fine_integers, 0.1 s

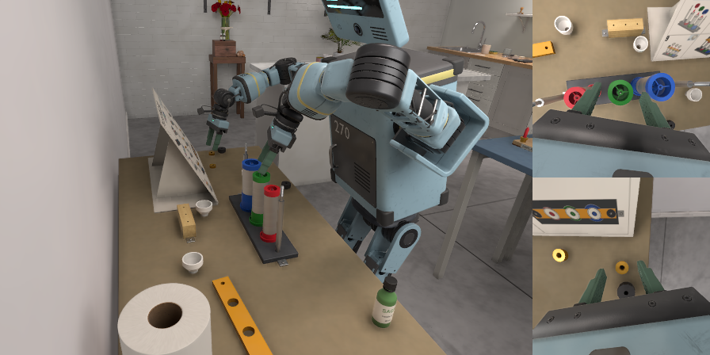R 427 -531 934, 29 7 -96, 23 -97 0, 55. L 396 43 1097, 40 -13 -91, -30 -95 0, 68. Base. Camera 705 910 1513, -31 -84 -45, -94 33 4
42683,-53129,93419,-30484,-3594,-4619,5536,39635,4284,109696,29698,-4613,6549,6828,0,0,0

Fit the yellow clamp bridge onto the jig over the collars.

42683,-53103,93397,-30489,-3596,-4607,5536,40158,5656,112109,29499,-5786,6092,6828,8,3,0
